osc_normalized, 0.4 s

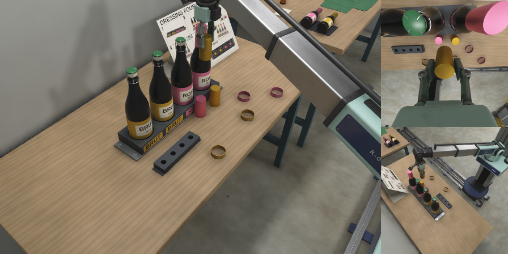R 862 -257 321, 0 0 -100, 0 -100 0, 44. Camera 263 581 911, 44 -56 -70, -78 -62 0

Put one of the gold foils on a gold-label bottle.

[0.159, 0.465, 0.315, 0.000, 0.000, 0.000, 0.21]
